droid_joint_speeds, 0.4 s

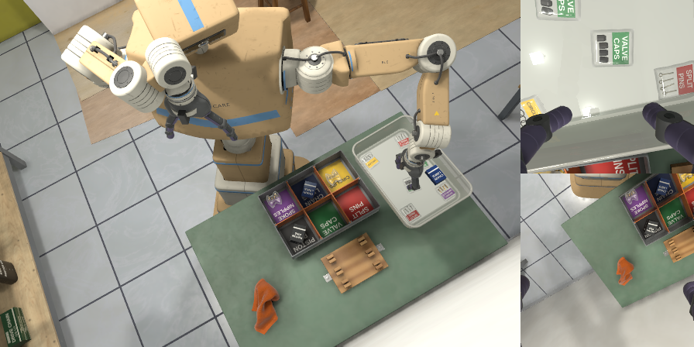R joints 154 -18 -124 51 68 108 -146, 254 44 618, 9 0 -100, 0 100 0, 126, tips 0 -74 146, 0 74 147. L joints 86 106 -119 107 -59 -7 -67, 130 575 114, -1 -1 -100, 91 42 -1, 60, tips 0 38 146, 0 -38 147. Torso joints 644. Base. Camera 658 331 1440, -36 -16 -92, -10 99 -13

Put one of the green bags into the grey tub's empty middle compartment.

[0.00, 0.01, 0.02, 0.00, -0.02, 0.02, -0.02, 0.00, 0.000, 0.000, 0.000, 0.000, 0.000, 0.000, -0.45, -0.44, -0.44, -0.59, 0.95, 0.32, -0.06, 0.52, 0.000, 0.000, 0.000, 0.000, 0.000, 0.000, -0.005, 0.000, 0.000, 0.000]
